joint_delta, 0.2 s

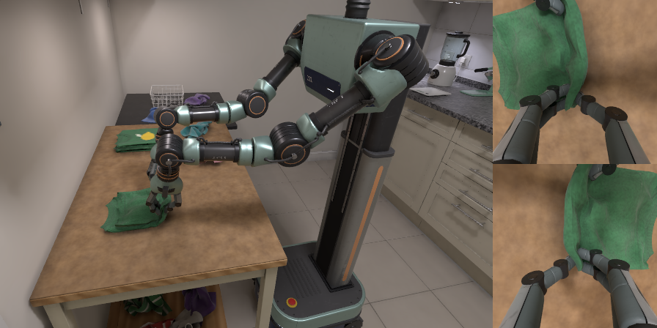R joints 40 -12 52 3 -83 -3, 639 -66 49, 12 24 -96, 97 16 16, 2, tips 0 -6 144, 12 11 147, -12 15 145. L joints 39 -12 53 2 -83 -4, 640 75 50, 13 -22 -97, -97 16 -17, 2, tips 0 6 145, 12 -12 147, -12 -15 145. Torso joints 747. Base. Camera 618 814 632, -26 -83 -50, -96 27 5

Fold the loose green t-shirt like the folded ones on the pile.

R534500483503479508498t500524485i500476489m500484493 L526501494503480504498t500475484i500526488m500517493 B500500500
